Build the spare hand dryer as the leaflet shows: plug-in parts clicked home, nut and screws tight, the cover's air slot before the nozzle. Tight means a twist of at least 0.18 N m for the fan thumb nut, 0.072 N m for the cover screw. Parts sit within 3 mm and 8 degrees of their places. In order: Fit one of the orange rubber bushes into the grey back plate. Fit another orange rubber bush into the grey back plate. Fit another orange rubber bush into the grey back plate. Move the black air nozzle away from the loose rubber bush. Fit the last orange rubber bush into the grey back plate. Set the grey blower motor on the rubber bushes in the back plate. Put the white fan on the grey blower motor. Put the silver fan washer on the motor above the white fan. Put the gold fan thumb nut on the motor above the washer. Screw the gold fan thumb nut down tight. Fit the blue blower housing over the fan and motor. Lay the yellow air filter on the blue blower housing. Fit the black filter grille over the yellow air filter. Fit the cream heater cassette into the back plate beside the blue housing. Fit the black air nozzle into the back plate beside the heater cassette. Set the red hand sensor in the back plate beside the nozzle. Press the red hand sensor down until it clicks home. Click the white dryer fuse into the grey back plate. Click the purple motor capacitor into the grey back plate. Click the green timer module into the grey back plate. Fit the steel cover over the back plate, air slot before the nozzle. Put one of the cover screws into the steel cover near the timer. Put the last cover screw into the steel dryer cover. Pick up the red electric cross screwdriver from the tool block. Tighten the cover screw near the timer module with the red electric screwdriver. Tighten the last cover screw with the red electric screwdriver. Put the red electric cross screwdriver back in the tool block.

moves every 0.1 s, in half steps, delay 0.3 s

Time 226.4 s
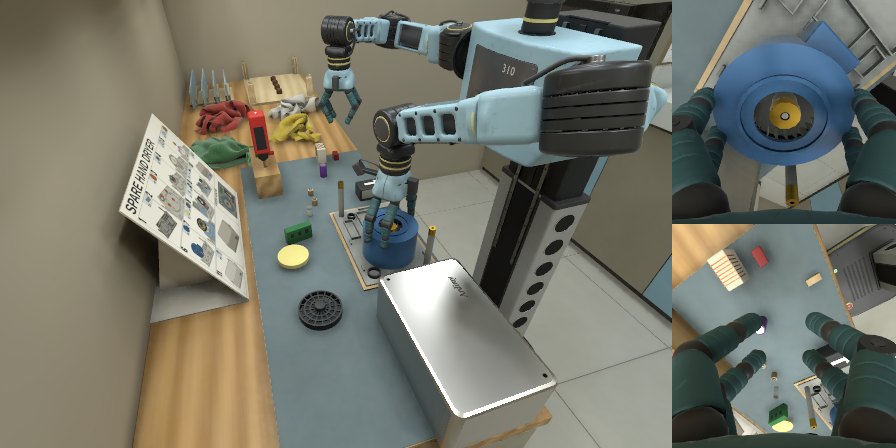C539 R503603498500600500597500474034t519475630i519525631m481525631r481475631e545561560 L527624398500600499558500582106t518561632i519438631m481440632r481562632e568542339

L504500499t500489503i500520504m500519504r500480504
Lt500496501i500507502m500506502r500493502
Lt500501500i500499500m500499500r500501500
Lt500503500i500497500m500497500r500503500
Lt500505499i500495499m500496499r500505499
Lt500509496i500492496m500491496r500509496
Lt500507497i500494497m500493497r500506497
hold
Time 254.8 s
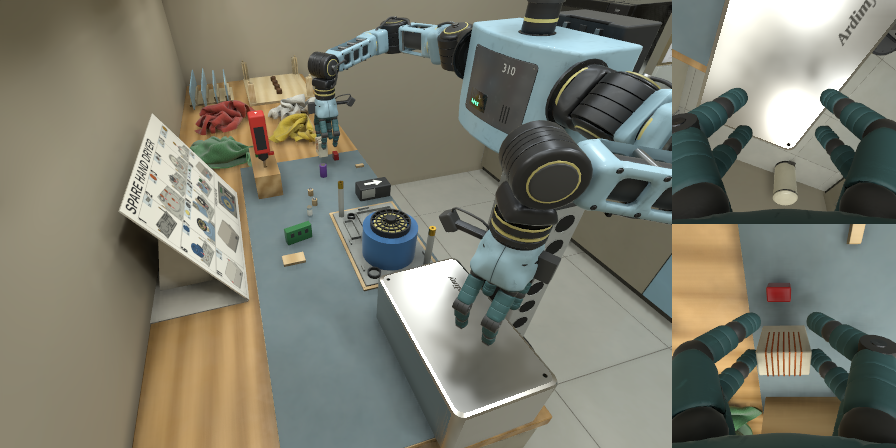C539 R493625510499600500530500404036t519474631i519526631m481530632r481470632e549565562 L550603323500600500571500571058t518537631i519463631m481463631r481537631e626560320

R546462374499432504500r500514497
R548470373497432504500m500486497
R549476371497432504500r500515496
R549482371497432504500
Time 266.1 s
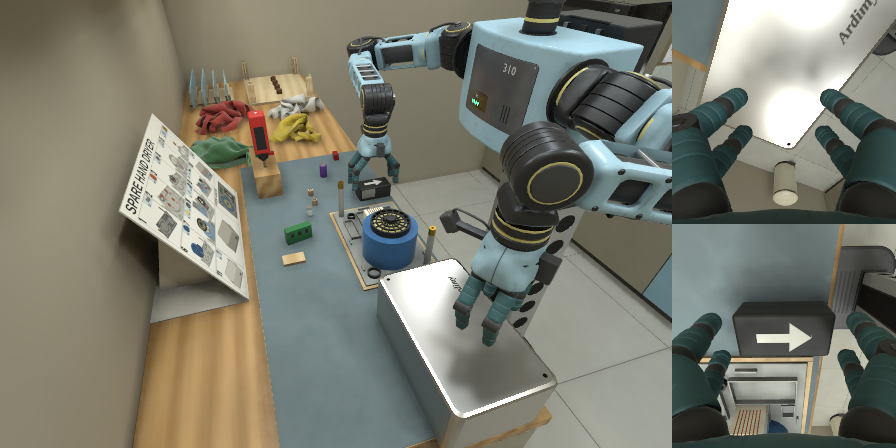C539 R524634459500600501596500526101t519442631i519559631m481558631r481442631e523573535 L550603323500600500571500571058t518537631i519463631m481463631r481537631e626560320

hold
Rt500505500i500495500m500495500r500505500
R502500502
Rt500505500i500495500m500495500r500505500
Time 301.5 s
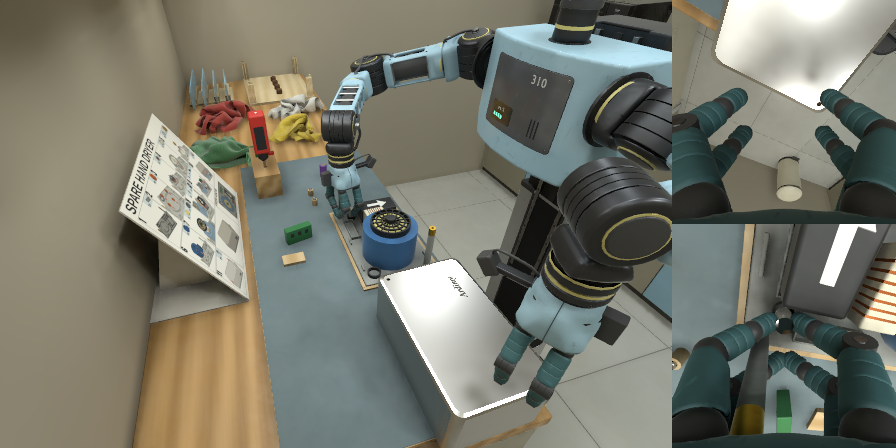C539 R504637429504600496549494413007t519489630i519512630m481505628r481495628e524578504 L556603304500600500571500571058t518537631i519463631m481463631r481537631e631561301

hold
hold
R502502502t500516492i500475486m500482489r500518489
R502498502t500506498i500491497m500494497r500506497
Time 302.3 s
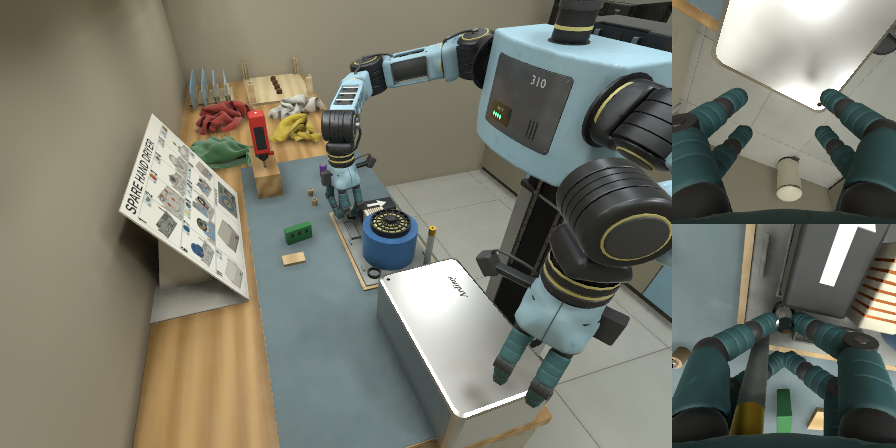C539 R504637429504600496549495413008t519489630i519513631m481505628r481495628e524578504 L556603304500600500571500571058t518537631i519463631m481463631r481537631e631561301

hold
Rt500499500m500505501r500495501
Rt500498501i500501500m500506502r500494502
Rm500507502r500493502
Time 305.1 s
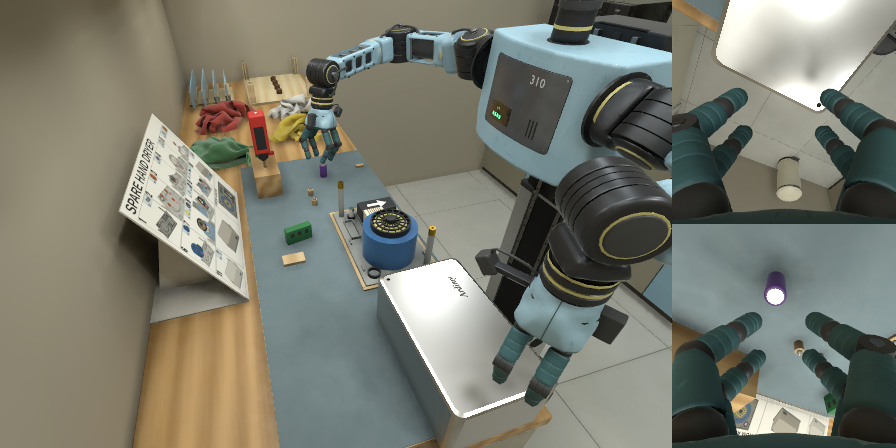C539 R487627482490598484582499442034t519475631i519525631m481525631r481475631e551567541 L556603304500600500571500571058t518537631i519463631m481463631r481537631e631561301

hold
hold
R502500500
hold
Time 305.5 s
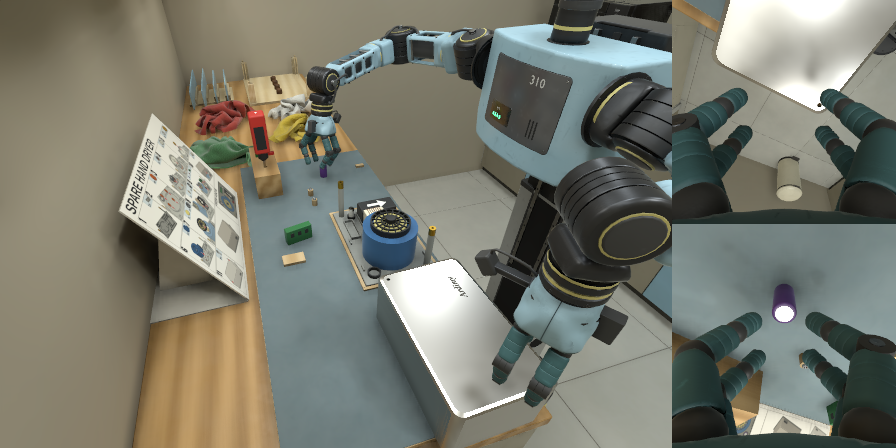C539 R487631484489598484582500443034t519475631i519525631m481525631r481475631e551567541 L556603304500600500571500571058t518537631i519463631m481463631r481537631e631561301

R502500498
R502500498
hold
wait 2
R502510500500502502500
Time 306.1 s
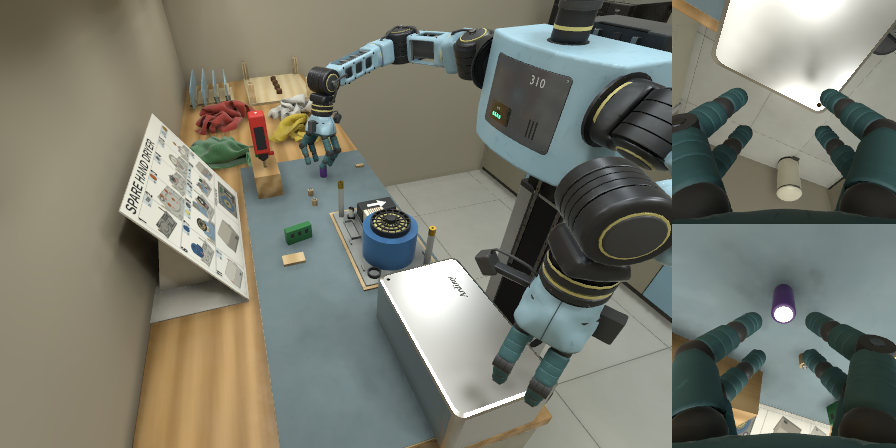C539 R487631484489598484582500443034t519475631i519525631m481525631r481475631e551567541 L556603304500600500571500571058t518537631i519463631m481463631r481537631e631561301

R502518500
R502524500
R502524500
hold
hold
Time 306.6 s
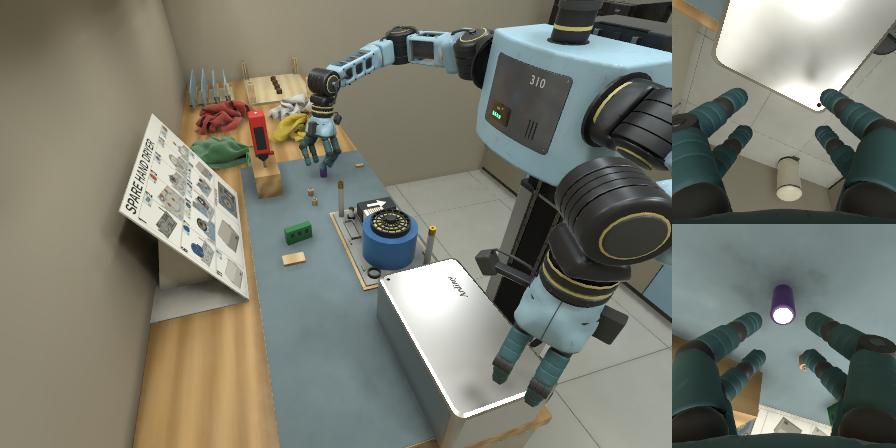C539 R487632483489598484582500443034t519475631i519525631m481525631r481475631e551567541 L556603304500600500571500571058t518537631i519463631m481463631r481537631e631561301

R502502500
Rt500506500i500494500m500494500r500506500
Rt500505499i500495499m500495499r500505499
Rt500514495i500478492m500478492r500521492
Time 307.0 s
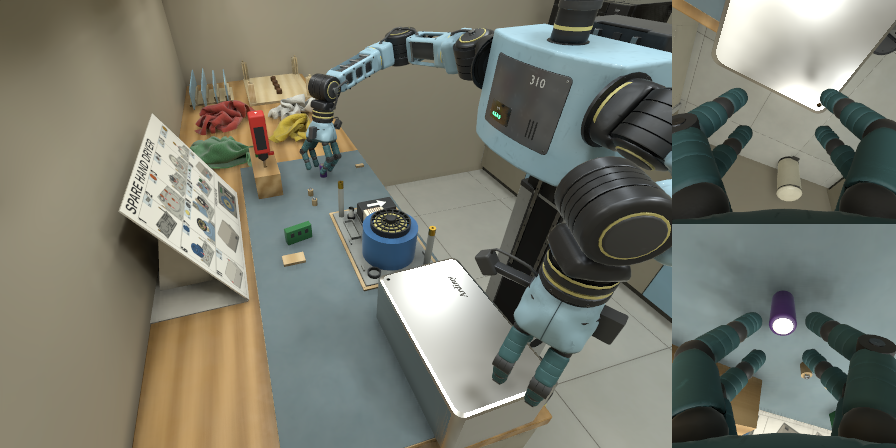C539 R487635483489598484582500443034t519475631i519525631m481525631r481475631e551568541 L556603304500600500571500571058t518537631i519463631m481463631r481537631e631561301

Rt500504500i500495500m500495500r500504500
Rt500497502i500503502m500498502r500501502
Ri500504502m500503504r500498504
Rt500506498i500491497m500494498r500506498
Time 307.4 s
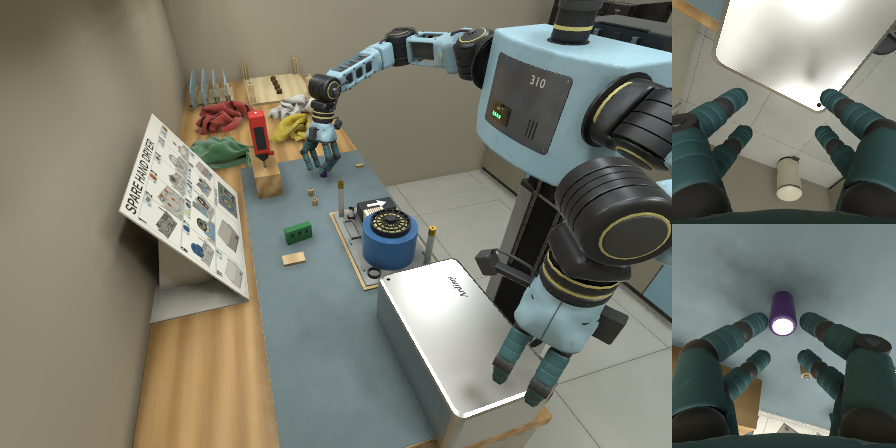C539 R487635483488598484582500443019t519482630i519517630m481517630r481483629e551568541 L556603304500600500571500571058t518537631i519463631m481463631r481537631e631561301

Rt500521491i500470485m500473485r500527485
Rt500531483i500457471m500460470r500539471
Ri500459470m500468474r500532475
Rt500527486i500460473m500471478r500529479
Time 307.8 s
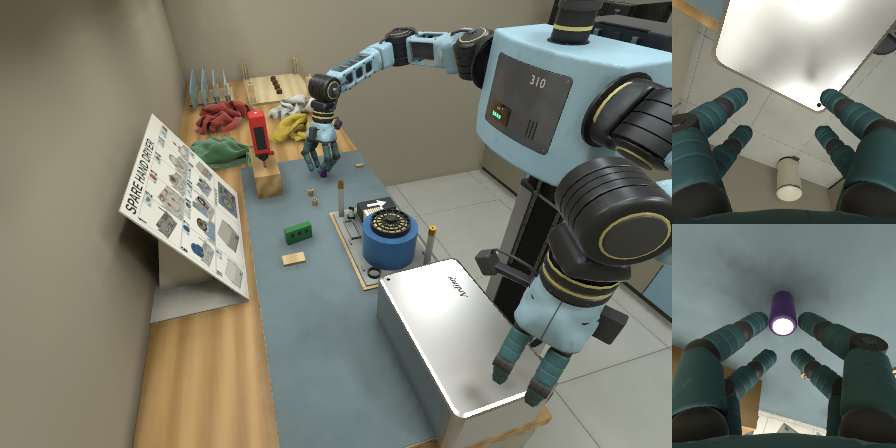C539 R487635483488598484582500443021t519481631i519518631m481513631r481486631e551568541 L556603304500600500571500571058t518537631i519463631m481463631r481537631e631561301

Rt499526487i500461474m500472479r500528480
Rt499525487i500462475m500473480
Rr500527481
Rt500524488i500463476m500474481r500526482
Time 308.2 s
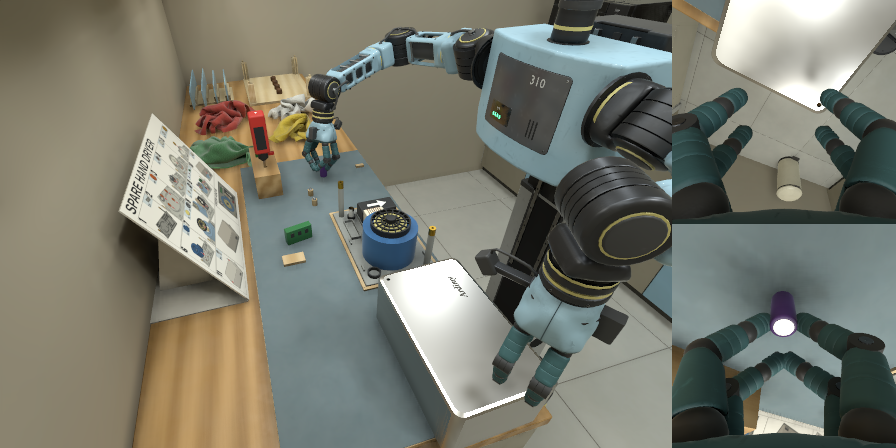C539 R487635483488598484582500443015t519484629i519515630m481504627r481495627e551568541 L556603304500600500571500571058t518537631i519463631m481463631r481537631e631561301

hold
hold
R502474498
R503448493
R508416477i500463477m500475482
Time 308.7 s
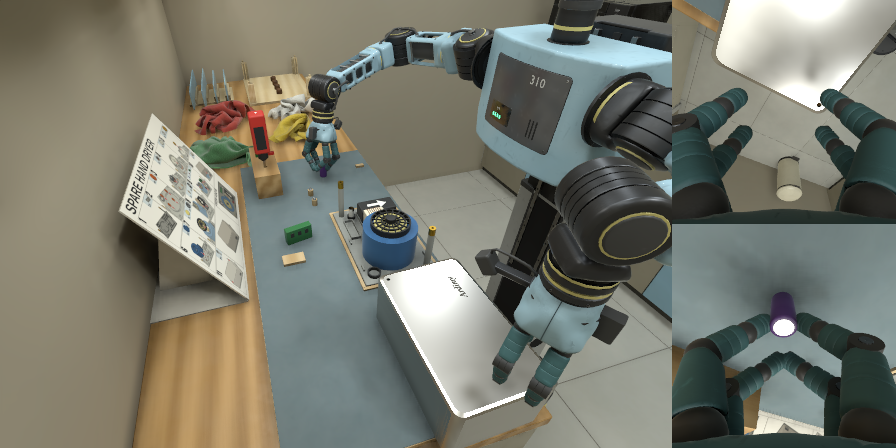C539 R487635483488598484582500443015t518484629i519515630m481504627r481495627e551568541 L556603304500600500571500571058t518537631i519463631m481463631r481537631e631561301

R514398458t500523489
R520390435r500525483e471484482
R526394415502500500500
R529404402
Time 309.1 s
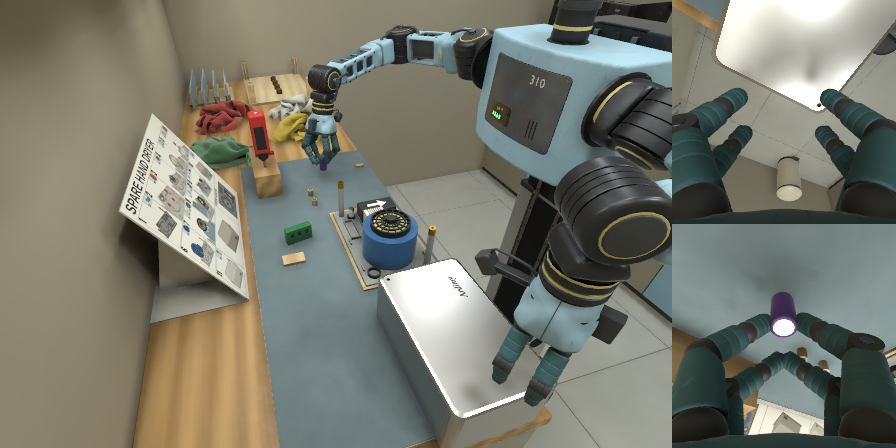C539 R487627481488598484582500442015t518484629i519515630m481504627r481495627e551567541 L556603304500600500571500571058t518537631i519463631m481463631r481537631e631561301

R532414392502500498500
R533424386502500498500
R536430381
R537440377502500500500
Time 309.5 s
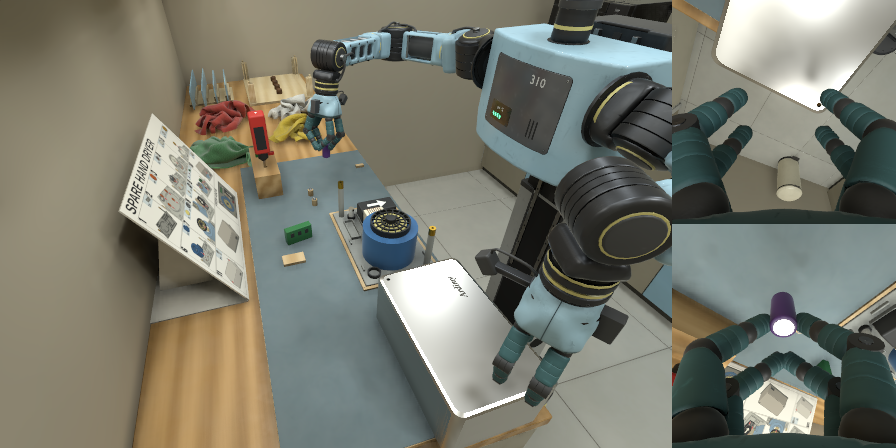C539 R491610468488598485582501442015t518484629i519515630m481504627r481495627e546565537 L556603304500600500571500571058t518537631i519463631m481463631r481537631e631561301

R540446375e430480408
R540452373502500500500
R540458371
R541464369502500500500
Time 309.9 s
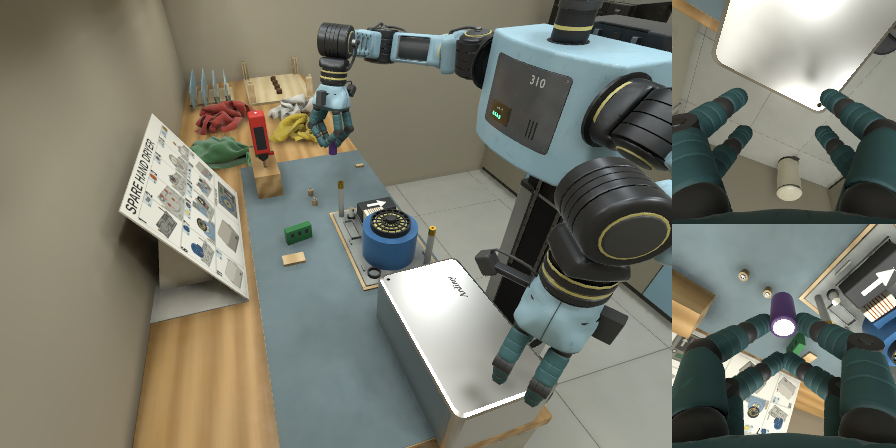C539 R496599449488598486582502442015t518484629i519515630m481504627r481495627e534564526 L556603304500600500571500571058t518537631i519463631m481463631r481537631e631561301

R541472369
R541478367502500500500
R541486367
R541496367
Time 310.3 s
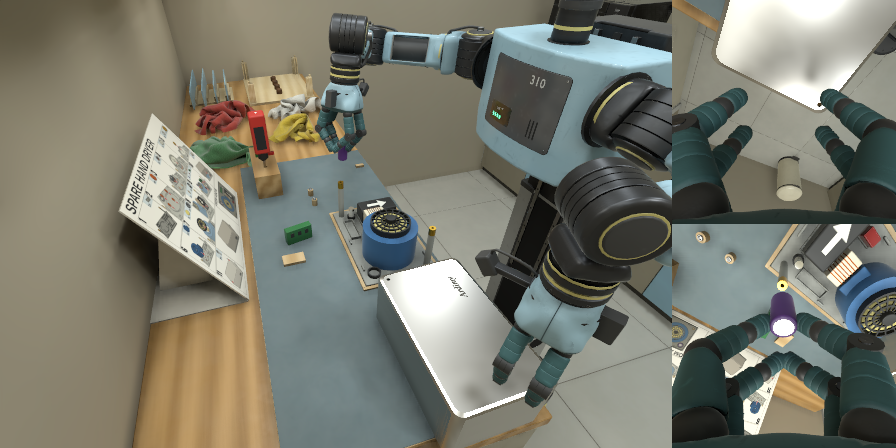C539 R502593427488599488581503442015t518484629i519515630m481504627r481495627e523560509 L556603304500600500571500571058t518537631i519463631m481463631r481537631e631561301

R541506367500500500500i499464476
R540520371i499464476
R538534375500500502500i499463476
R534558384500498502500i499463476
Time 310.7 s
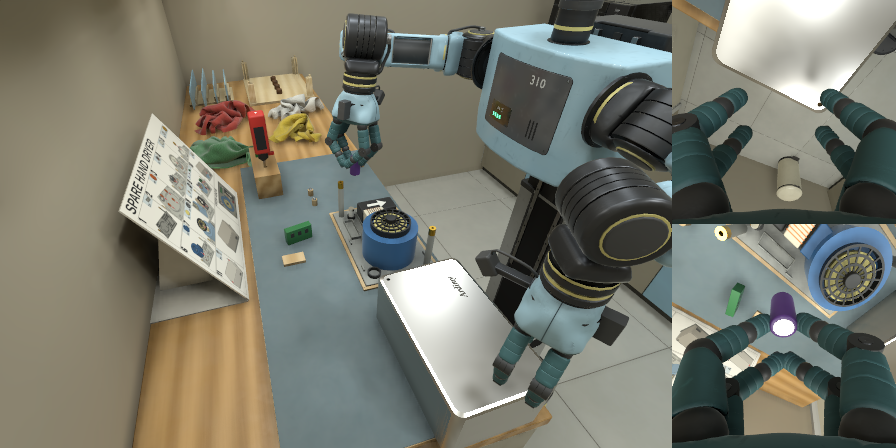C539 R508591405489599490581503442015t518484629i519515630m481504627r481495627e519557487 L556603304500600500571500571058t518537631i519463631m481463631r481537631e631561301

R531580400500500502500t501523489i499463476
R522604427i499463476
R515622454i499463476
R508630479i499463476
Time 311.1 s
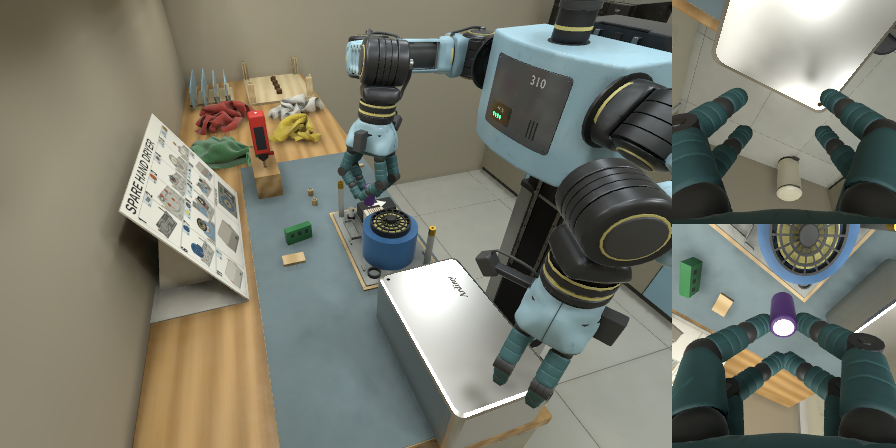C539 R513597385489599491581504442015t518484629i519515630m481504627r481495627e520557467 L556603304500600500571500571058t518537631i519463631m481463631r481537631e631561301

R503628493498498502500i499463476
R502610502i499463476
R501586504i499463476
R501552504i499463476
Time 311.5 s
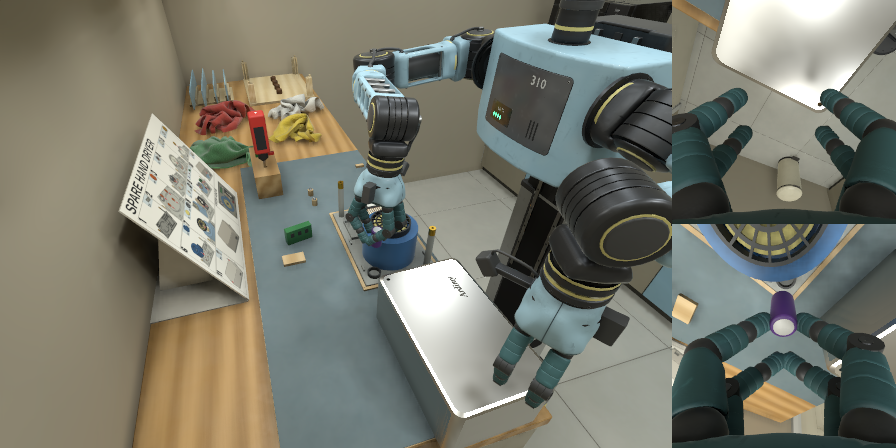C539 R516619376488599492581505442015t519484629i519515630m481504627r481495627e523566458 L556603304500600500571500571058t518537631i519463631m481463631r481537631e631561301

R501526504i499463476
hold
hold
hold
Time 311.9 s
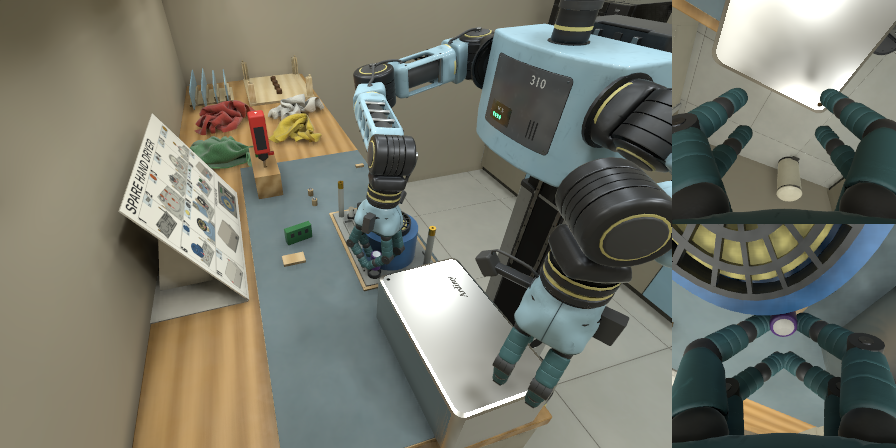C539 R516629376488599491582505442015t519484629i519515630m481504627r481495627e524571458 L556603304500600500571500571058t518537631i519463631m481463631r481537631e631561301

hold
hold
hold
R501498504
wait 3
R499500504498500500500
R499504506
R501508506
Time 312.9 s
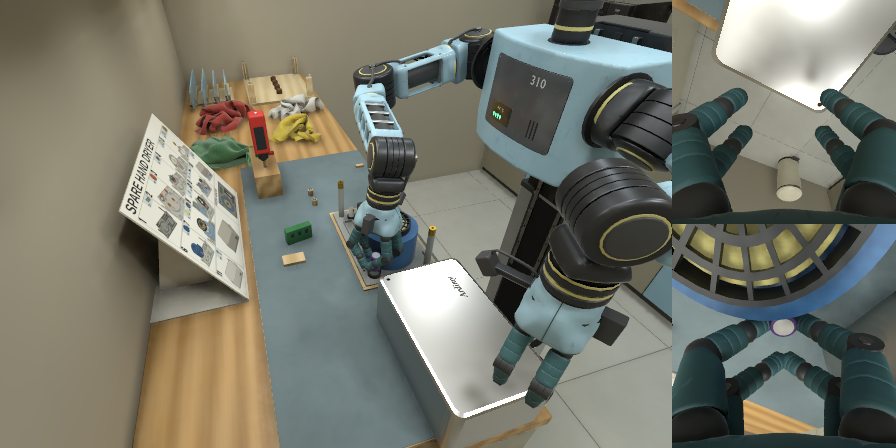C539 R516630376488599491582505442015t519484629i519515630m481504627r481495627e523572458 L556603304500600500571500571058t518537631i519463631m481463631r481537631e631561301

R501510504
R502508500
R502504498498500500500
R502502500494500499500
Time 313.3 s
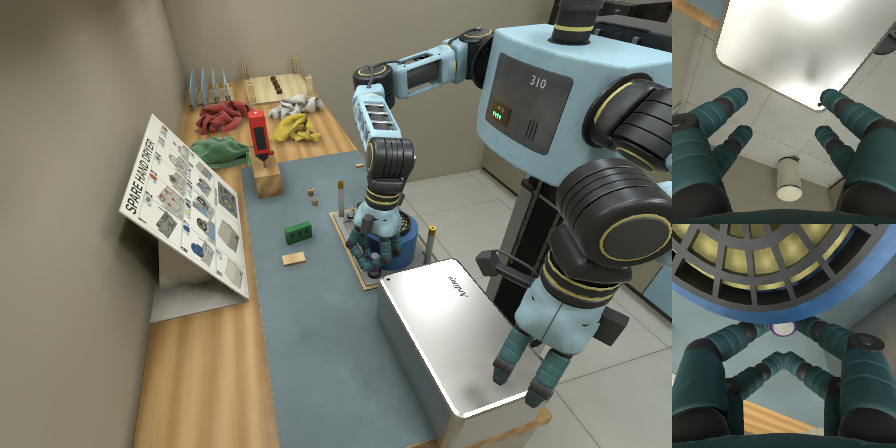C539 R516631377488599490582504442015t519484629i519515630m481504627r481495627e523572459 L556603304500600500571500571058t518537631i519463631m481463631r481537631e631561301

R501500504490500498500
R500502508486500497500
R500504510484500497500
hold
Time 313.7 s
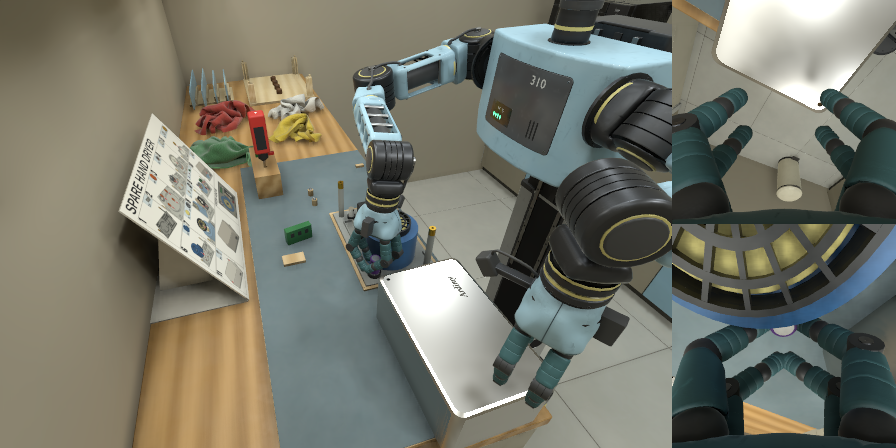C539 R516632376488599489582503442015t519484629i519515630m481504627r481495627e523573459 L556603304500600500571500571058t518537631i519463631m481463631r481537631e631561301

hold
hold
Rt499522490i500463475
hold
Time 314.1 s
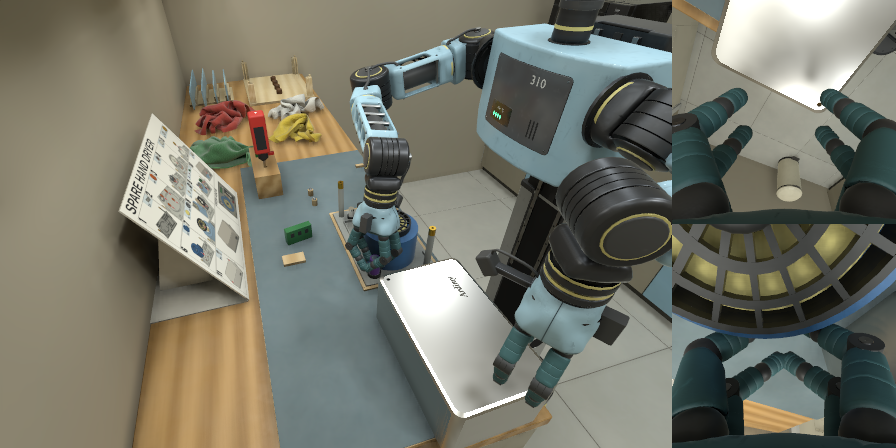C539 R516632377490598482582498442015t519484629i519515630m481504627r481495627e522574464 L556603304500600500571500571058t518537631i519463631m481463631r481537631e631561301

hold
R501508504
R499514504
R499520504
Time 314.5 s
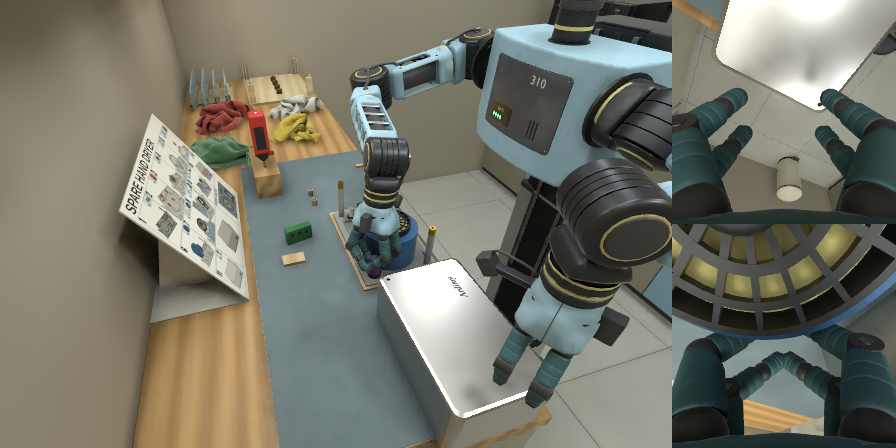C539 R516632377490598481582497442015t519484629i519515630m481504627r481495627e522574464 L556603304500600500571500571058t518537631i519463631m481463631r481537631e631561301

R499524504
hold
hold
R499508504
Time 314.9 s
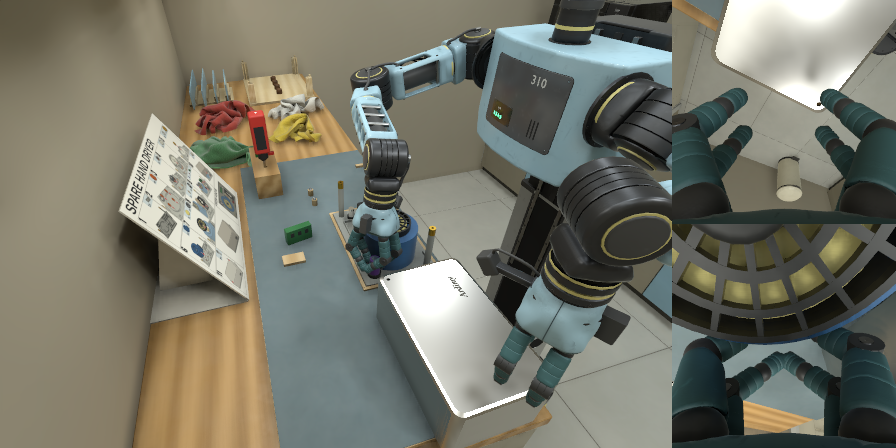C539 R516634377490598481582497442015t518484629i519515630m481504627r481495627e522575464 L556603304500600500571500571058t518537631i519463631m481463631r481537631e631561301

R501502504
R501500504
hold
hold
hold
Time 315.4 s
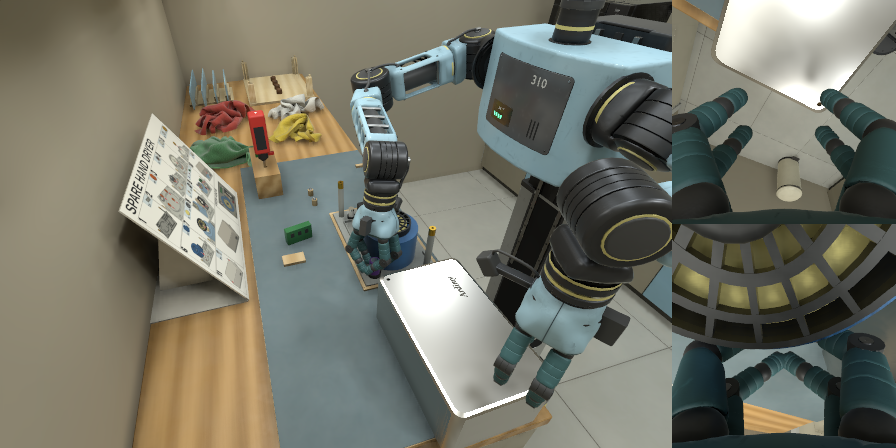C539 R516634377490598482582497442015t518484629i519515630m481504627r481495627e522575464 L556604304500600500571500571058t518537631i519463631m481463631r481537631e631561301

R501498504t500512495i500479490m500486492r500514492
R499496504t500501500i500501500m500501500r500500501
Rt500498500i500502500m500502500r500498500
Rt500496500i500503500m500503500r500496500
hold
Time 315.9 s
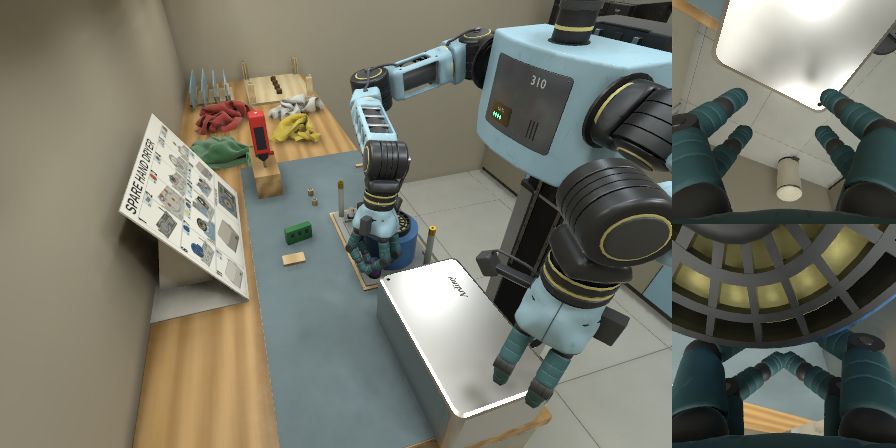C539 R516634377490598481582497442017t518483630i519516630m481505627r481494627e522575464 L556603304500600500571500571058t518537631i519463631m481463631r481537631e631561301

Rt500499500
R502498502t500501500m500501500
hold
Rt500501500
hold
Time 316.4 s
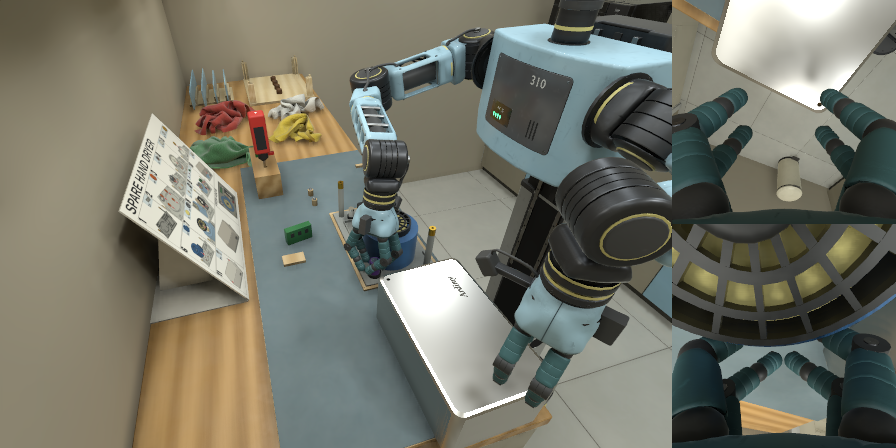C539 R515633377490598481582498442022t518481630i519519630m481509627r481490627e522575464 L556603304500600500571500571058t518537631i519463631m481463631r481537631e631561301

hold
Rt500497501i500503500m500510502r500492502
Rt500496501i500504501m500512503r500489503
Rt500496501m500512503r500489503
Rm500508502r500492502
Rt500498500i500502500m500505501
Rr500497501
hold
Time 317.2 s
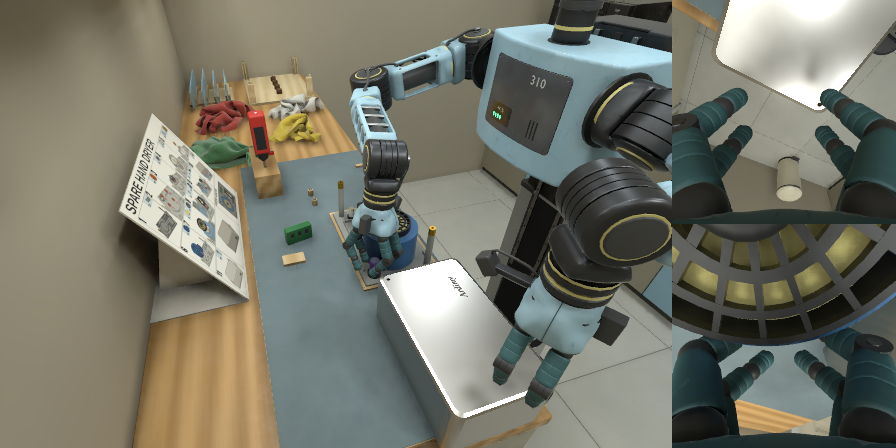C539 R515633377490598481582498442029t518477631i519523631m481520630r481480630e522575464 L556603304500600500571500571058t518537631i519463631m481463631r481537631e631561301

hold
R502472502
R499446506500502498500i500499500r500501500
R482416519501506496500t500503500i500494499m500495499r500507499
R460408539501514492500t500499500i500500501m500500501r500501500
